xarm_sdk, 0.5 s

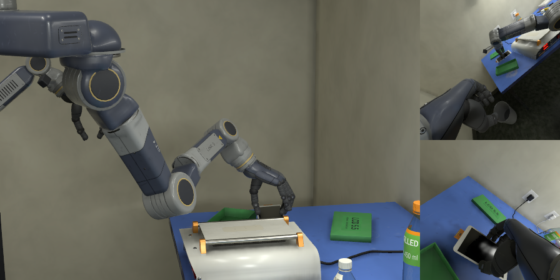R 596 -301 65, 5 -6 -100, 59 -80 8, 50, tips 14 11 125, 21 75 125, 4 78 126, -12 70 122, -27 88 110. L 410 156 241, 7 -8 -99, -63 77 -11, 24, tips 15 -27 124, 21 -66 125, 4 -66 125, -12 -66 121, -28 -69 109. Camera -873 -1229 611, 78 60 -21, 61 -80 -1
right.set_servo_cartesian([595.6, -300.9, 64.8, 175.6, -0.2, 36.5])
right.set_gripper_position(443)
right.move_thumb(14.3, 11.0, 124.6)
right.move_index(21.2, 74.6, 125.5)
right.move_middle(4.1, 77.5, 125.6)
right.move_ring(-12.5, 70.2, 121.8)
right.move_little(-27.3, 88.0, 109.6)
left.set_servo_cartesian([410.1, 155.8, 240.6, -173.8, 0.0, -140.8])
left.set_gripper_position(213)
left.move_thumb(14.9, -27.1, 124.0)
left.move_index(20.8, -66.2, 125.0)
left.move_middle(3.7, -66.0, 124.9)
left.move_ring(-12.1, -66.4, 121.2)
left.move_little(-27.7, -69.0, 109.4)

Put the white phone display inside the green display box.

right.set_servo_cartesian([567.9, -227.0, 65.0, 167.8, -0.2, 20.0])
right.set_gripper_position(310)
right.move_thumb(15.8, 28.0, 122.9)
right.move_index(21.1, 65.0, 123.9)
right.move_middle(4.0, 72.2, 124.4)
right.move_ring(-12.5, 69.7, 121.8)
right.move_little(-27.4, 89.1, 109.5)
left.set_servo_cartesian([410.2, 156.0, 240.3, -173.8, -0.1, -140.8])
left.set_gripper_position(210)
left.move_thumb(15.0, -26.7, 124.0)
left.move_middle(3.7, -65.4, 124.9)
left.move_little(-27.5, -68.6, 109.3)
